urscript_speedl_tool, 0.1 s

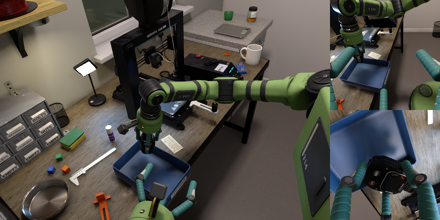R -108 627 555, -19 98 5, -87 -19 46, 63. L -24 467 289, 30 24 92, 93 -30 -22, 102. Camera 1511, -5 65 75, 100 7 0

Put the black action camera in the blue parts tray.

speedl(in_tool([0.074, 0.025, 0.088, 0.29, -0.02, 0.09]), a=5) # right
rq_move(107) # right
speedl(in_tool([0.000, 0.000, 0.000, 0.00, 0.00, 0.00]), a=5) # left
rq_move(0) # left
